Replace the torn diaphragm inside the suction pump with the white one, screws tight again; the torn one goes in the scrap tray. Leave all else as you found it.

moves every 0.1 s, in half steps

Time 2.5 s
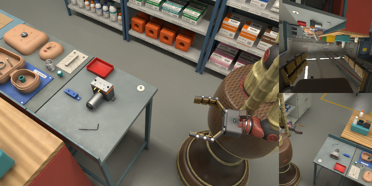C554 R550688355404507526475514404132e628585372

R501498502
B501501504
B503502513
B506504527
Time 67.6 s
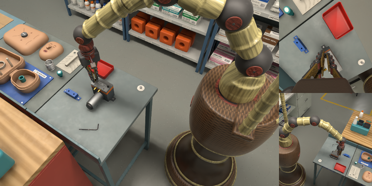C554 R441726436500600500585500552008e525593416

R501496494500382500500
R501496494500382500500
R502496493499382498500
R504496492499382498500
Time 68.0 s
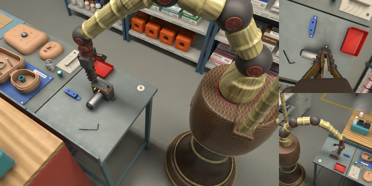C554 R440726435500600500525500597008e524593415

R505496493500382500500
R507496492500382500500
R508496494499382498500
R509496495499382498500
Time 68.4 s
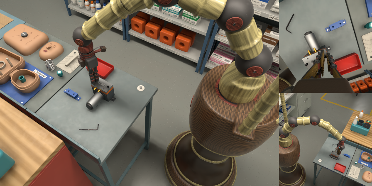C554 R441726433500600500442500581008e525593415

R510496497499382498500
R510496497500382500500
R512496498500384500500
R510496500500384500500
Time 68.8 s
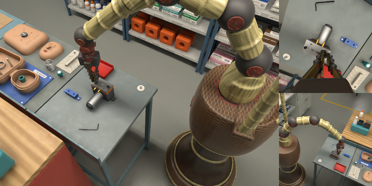C554 R442726433499600500400499497008e525592414

R511496501502384499500
R510496502502382499500
R508496504502382499500
R507496505500392500508
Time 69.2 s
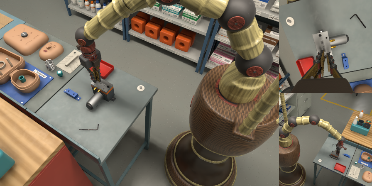C554 R443726433500600500438500422008e526591415

R505496503500432500500
Re495522504
R503496500500496500500
hold
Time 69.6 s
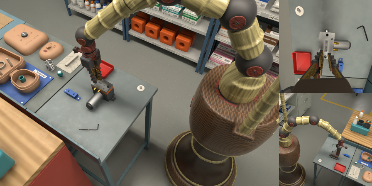C554 R443726433500600500455500411016e526592415

R504498502
R504498502500508500500
R502496499500548500500
R499496496500592500500
